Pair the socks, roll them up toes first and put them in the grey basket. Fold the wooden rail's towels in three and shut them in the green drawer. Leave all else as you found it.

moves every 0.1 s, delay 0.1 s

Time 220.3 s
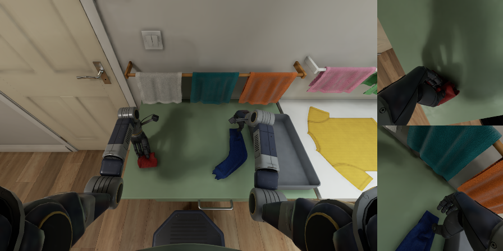C556 R569670363500600500494500600037t515521624i521573625m504573625r487573622l472576609e563629261 L453678322526559424519419444003t516458622i522441625m504441624r487445622l473443610e441625268 E500555

L500499500505500501500t501485494
L500499500509500503500t501486495i499511497
L500499501511500503500t501487495m501503499
L499499501512500504500t500492497i499508498m501502500r500499500l500499500
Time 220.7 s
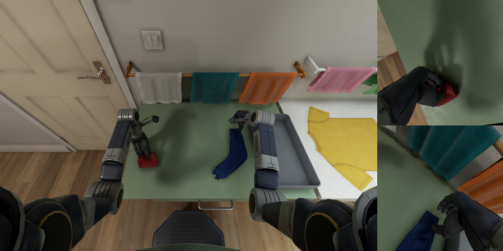C556 R569670363500600500494500600037t515521624i521573625m504573625r487573622l472576609e563629261 L453678323524569431522427435003t517459623i522441625m504441624r487445622l473443610e442627263 E500555

L499500501513500504500t499502500i499502499m500499500r500495500l500495500
L500499500513500504500t498509502i499498500m500497501r500492500l500494500
L500499500513501504500t499510502i500496500r500493500l500493500
L500499500514500505500t499510501i500495500m500496500r500495500l500495500
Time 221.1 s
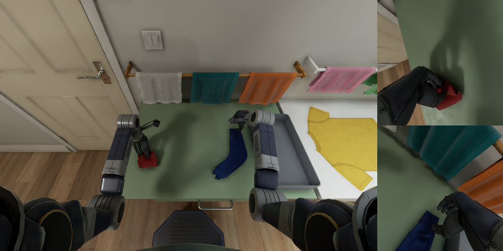C556 R569670363500600500494500600037t515521624i521573625m504573625r487573622l472576609e563629261 L452679324518582446526443422013t515466624i521439625m504438625r487438622l472437610e444630253 E500555

L500499500514500505500m500497500r500497500
L500498500514500504500i500497500m500497500r500497500l500497500
L499498500514500504500t500502500i500497500m500497500r500496500l500496500
L499499500514500505500t500502500m500497500
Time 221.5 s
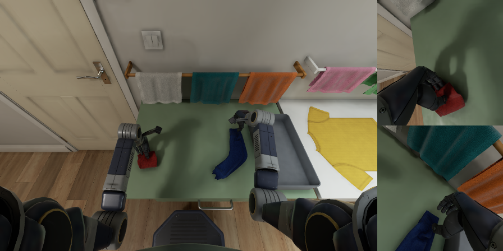C556 R569670363500600500494500600037t515521624i521573625m504573625r487573622l472576609e563629261 L452679325513592463529461413022t515472624i521435625m504435625r487435622l472433610e447632245 E500555

L500500499514500505500t500503500i500497500m500496500r500496500l500496500
L500500499514500504500
L500499499514500504500t500503500i500497500m500497500r500497500l500497500
L500499498515500505500
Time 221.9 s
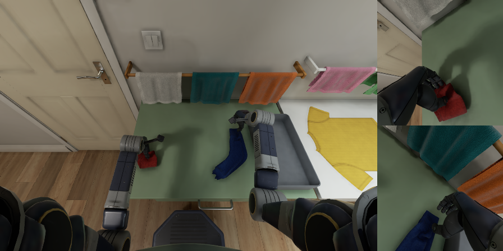C556 R569670363500600500494500600037t515521624i521573625m504573625r487573622l472576609e563629261 L452679326506598483531482407029t515475624i521432625m504431625r487430622l472428610e451632233 E500555

L500500497515500505500t500502500i500498500m500498500r500498500l500498500
L501500496514499504500m500499500
L501500497514499504500t501502500i500498500m500499500
L500500497514500505500
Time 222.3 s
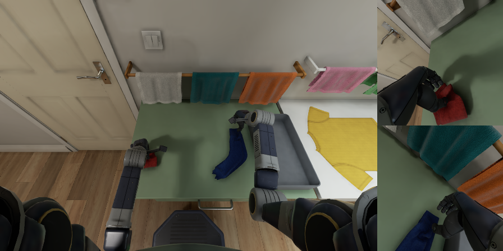C556 R569670363500600500494500600037t515521624i521573625m504573625r487573622l472576609e563629261 L452679326498600508532508406033t514477624i521429625m504429625r487428622l472426610e457630219 E500555

L500500497513500505500t501503500i500498500m500498500r500498500l500498500
L500500497510500503500
L501499497506500501500t500504500i500498500m500498500r500498500l500497500
L500494498500500500500
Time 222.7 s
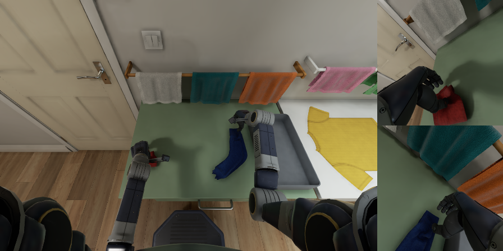C556 R569670363500600500494500600037t515521624i521573625m504573625r487573622l472576609e563629261 L452678326493597522531523408037t515479624i521427625m504427625r487426622l472425610e460628213 E500555

L500489498496500499500t500504500i500498500m500498500r500498500l500498500
L501486497494500498500
L501484496494500498500t500501500i500498500m500498500r500498500l500498500
L501486496496500499500
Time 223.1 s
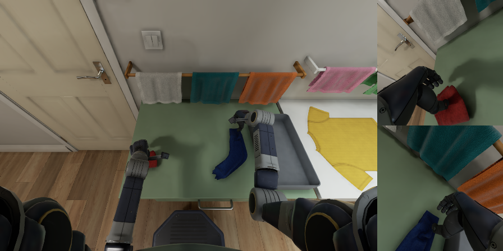C556 R569670363500600500494500600037t515521624i521573625m504573625r487573622l472576609e563629261 L452674325495599516532517407043t515483624i521425625m504425625r487424622l472422610e459628213 E500555

L501489496497500499500
hold
hold
hold
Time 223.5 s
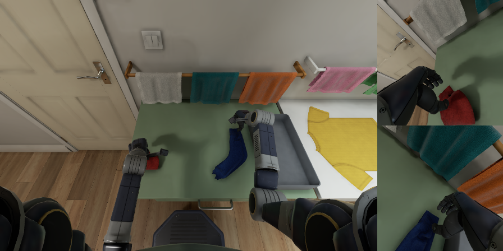C556 R569670363500600500494500600037t515521624i521573625m504573625r487573622l472576609e563629261 L453670324496599513532513406044t515483624i521424625m504424625r487423622l472421610e459628214 E500555

hold
hold
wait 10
L501499494501501500500m500499500r500499500
L501499487502502501500t500502500i500498500m500498500r500498500l500498500
